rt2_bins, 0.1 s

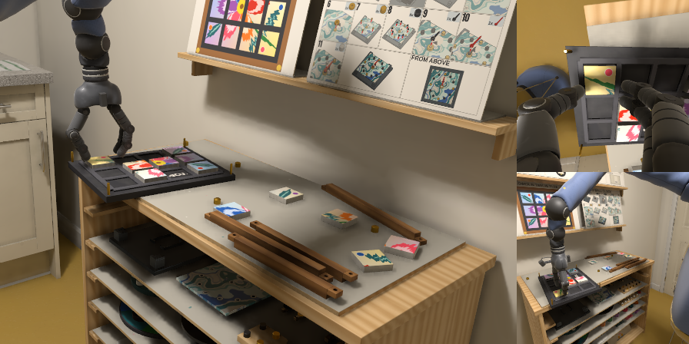R 654 119 68, 5 -3 -100, 91 -41 6, 62, tips 0 -43 176, 15 41 178, -15 41 178. Base. Camera -245 -902 493, 80 50 -33, 55 -83 7

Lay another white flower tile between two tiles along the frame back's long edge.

0 128 108 128 129 129 110 146 128 128 128 128 128 128 128 128 128 128 128 128
